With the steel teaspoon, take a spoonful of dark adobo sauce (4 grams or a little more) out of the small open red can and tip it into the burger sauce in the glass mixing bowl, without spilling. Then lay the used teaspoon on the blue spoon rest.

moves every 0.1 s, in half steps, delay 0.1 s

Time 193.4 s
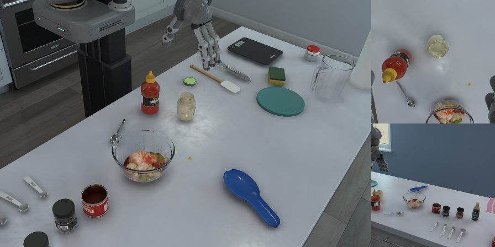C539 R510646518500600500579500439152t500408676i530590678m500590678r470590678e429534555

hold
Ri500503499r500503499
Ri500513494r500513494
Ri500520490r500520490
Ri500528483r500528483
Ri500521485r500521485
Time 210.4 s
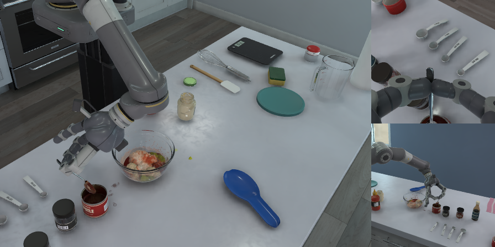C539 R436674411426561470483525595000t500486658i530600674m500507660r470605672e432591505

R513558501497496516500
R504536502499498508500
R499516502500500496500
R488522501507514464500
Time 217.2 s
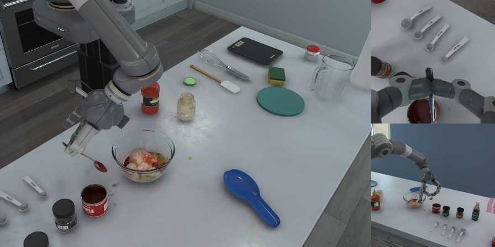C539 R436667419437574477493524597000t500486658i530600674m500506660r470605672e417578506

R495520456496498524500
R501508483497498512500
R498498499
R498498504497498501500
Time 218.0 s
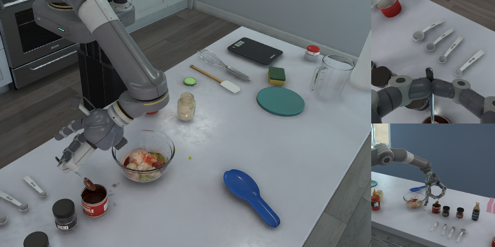C539 R435670411427563475489525596000t500486658i530600674m500506660r470605672e429593504

R520562500489488519500
R517564501493492516500
R508546501497496512500
R502520501
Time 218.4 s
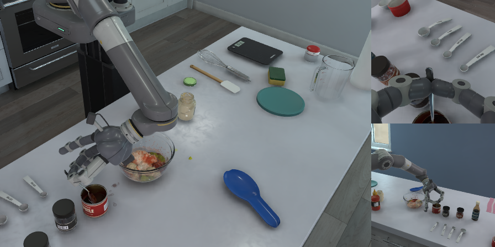C539 R438683411422552466479529593000t500486658i530600673m500506660r470605672e436602504

R493518501504510476500e463496484
R481536503513526436500e406476465
R468528499513526421500e370444466
R463500499506514428500e358410485
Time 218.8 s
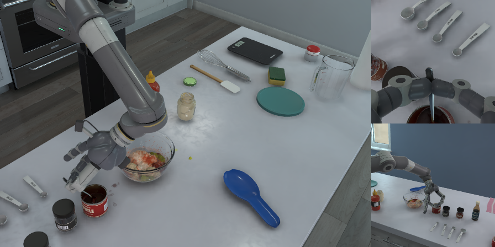C539 R436690412436574478498527596000t500486658i530600674m500506660r470605672e429603501

R467482505501504435500e359398503
R468480508501500439500e368412516
R469492506498500440500e365442519
R477510503497500437500e353482516
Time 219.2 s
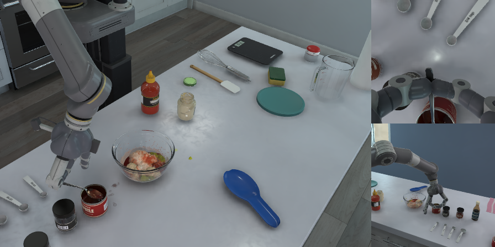C539 R430688412475595480514524596000t500486658i530600674m500506660r470605672e400584501

R483522503497500437500e355510516
R487518501497500444500e382516520
R494496499496500465500
R499482502
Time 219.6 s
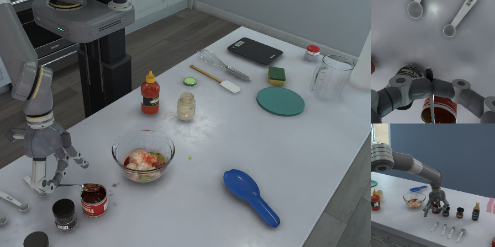C539 R426692413513597478523519595000t500486658i530600674m500506660r470605672e373583504

hold
R500496500t500503498m500495497
hold
hold
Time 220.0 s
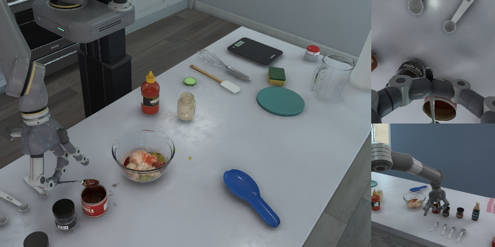C539 R427689413516596477523519595000t500487658i530600673m500506660r470605672e369582506

hold
hold
hold
R500506500
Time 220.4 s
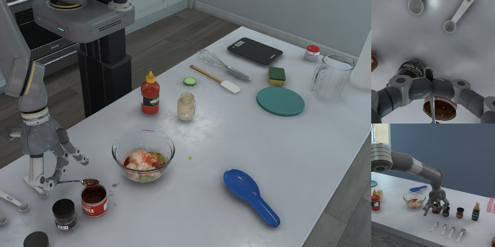C539 R427689413516596477523519595000t500487658i530600674m500506660r470605672e369582506

R500526500
R500530500
R500498500
R497468501
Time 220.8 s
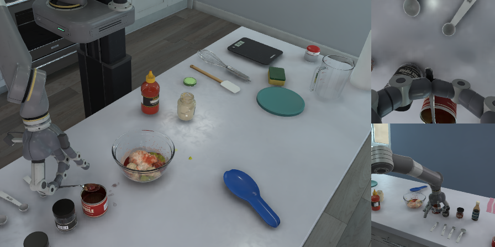C539 R427694413516596477523518595000t500487658i530600674m500506660r470605672e370585505

R499474502
hold
hold
hold
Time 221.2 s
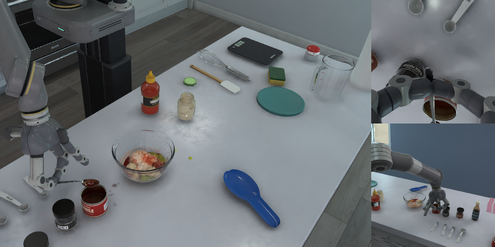C539 R427690413516596477523519595000t500487658i530600674m500506660r470605672e370582506

hold
R499498502
hold
hold
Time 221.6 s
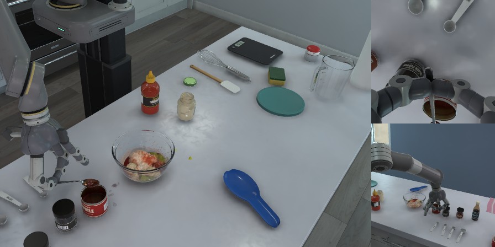C539 R427689413516596477523519595000t500487658i530600673m500506660r470605672e370582506

R511490520504498500500
R527482543508498501500
R541468564508496506500
R551458582507494510500
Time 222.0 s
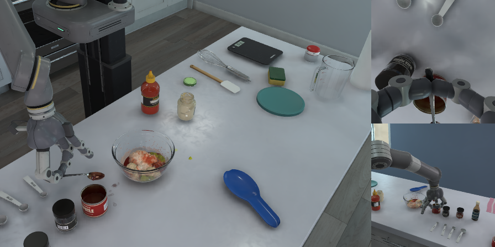C539 R431687419516597481522515596000t500487658i530600674m500506660r470605672e370579507

R556464591503492512500
R559476590496492518500e546438525
R555478579492492534500e582438523
R548470565489490550500e608450517
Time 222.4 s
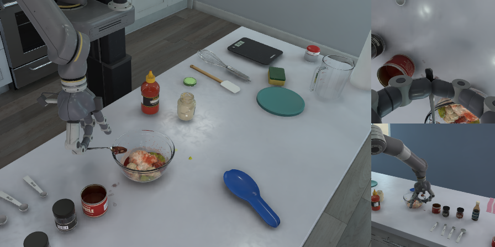C539 R443680438504598481515519597000t500487658i530600673m500506660r470605672e378565513

R540466542484490561500e614480505
R532466521482492566500e620512490
R533470510482492571500e629534485
R540474509484490570500e635548486
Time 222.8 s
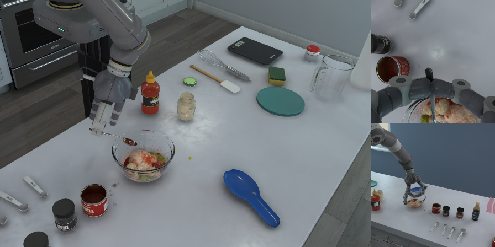C539 R450672446464588468495533594000t500487658i530600673m500506660r470605672e401560514

R542482510486490562500e630546499
R535490509489492550500e620534516
R520494504493494530500e580518518
hold
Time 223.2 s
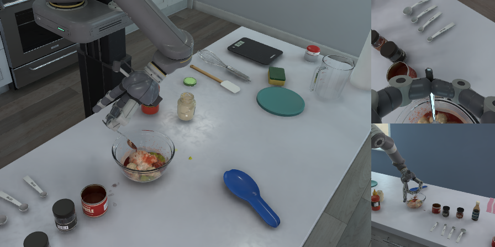C539 R457668448436564458474534590000t500487658i530600673m500506660r470605672e427568514

hold
hold
hold
hold
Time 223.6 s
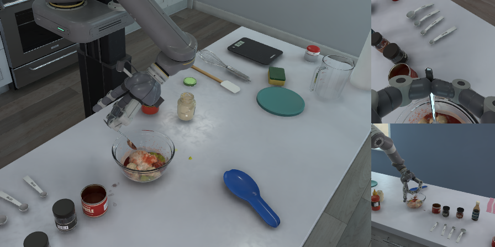C539 R457668447435562457473534590000t500487658i530600673m500506660r470605672e431569515

hold
hold
R499500502
hold
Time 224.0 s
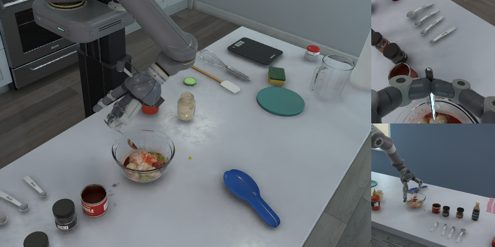C539 R457668447435562457473534590000t500487658i530600673m500506660r470605672e431569515

R479492484501504487500
R452482461504510471500
R428482431509516469500
R421486406512520477500e430520471
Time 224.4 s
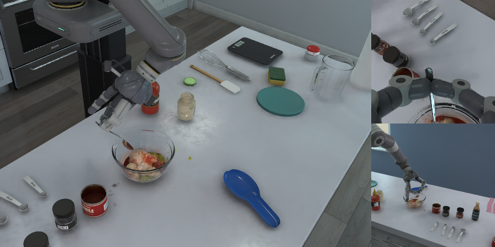C539 R451666442441571461482535592000t500487658i530600673m500506660r470605672e423566514

R436498402512518492500e473548466
R453506413508514508500e521564468
R464510423505510518500
R475518432502504525500
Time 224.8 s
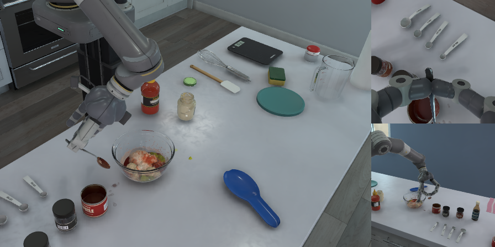C539 R438666422438575476496528596000t500487658i530600673m500506660r470605672e417575507

R487526442498500530500
R498518466495498522500
R503504488
hold
